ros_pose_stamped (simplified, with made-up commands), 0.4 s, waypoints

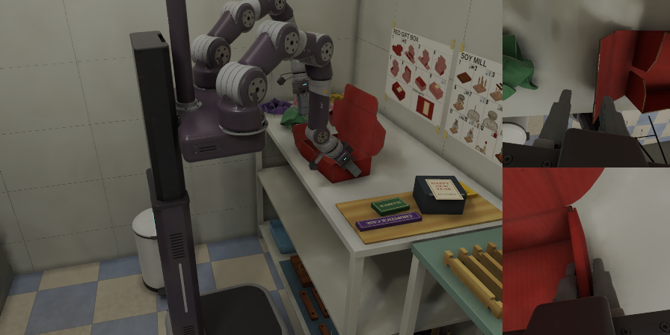R 491 -37 32, 66 3 -75, 4 -100 0, 19. L 453 334 124, 0 -30 -95, -8 -95 30, 37. Base. Camera -213 -1230 768, 24 85 -47, 96 -29 -3
right_pose: {position: {x: 0.4907, y: -0.0366, z: 0.0320}, orientation: {x: -0.935, y: -0.019, z: -0.355, w: 0.009}}
right_gripper: {position: 0.0185}
left_pose: {position: {x: 0.4533, y: 0.3344, z: 0.1240}, orientation: {x: 0.988, y: -0.039, z: 0.004, w: 0.152}}
left_gripper: {position: 0.0368}
base: {forward: 0.0000, left: 0.0000, turn_left: 0.000}

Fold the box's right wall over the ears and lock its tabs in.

right_pose: {position: {x: 0.4910, y: -0.0373, z: 0.0285}, orientation: {x: -0.932, y: -0.017, z: -0.361, w: 0.007}}
left_pose: {position: {x: 0.4549, y: 0.3440, z: 0.0623}, orientation: {x: 0.982, y: 0.021, z: -0.001, w: 0.189}}
left_gripper: {position: 0.0228}
base: {forward: 0.0003, left: 0.0004, turn_left: 0.000}
